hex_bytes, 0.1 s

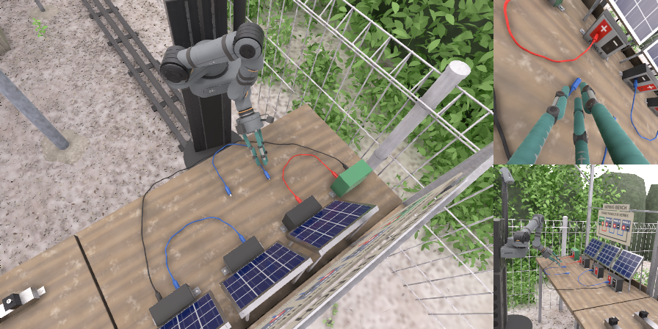R 114 1043 572, 36 64 -68, 28 -77 -57, 27. Base. Camera 1093, 4 88 47, 100 -4 0

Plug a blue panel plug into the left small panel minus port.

7F67E9887800800800C96800800800
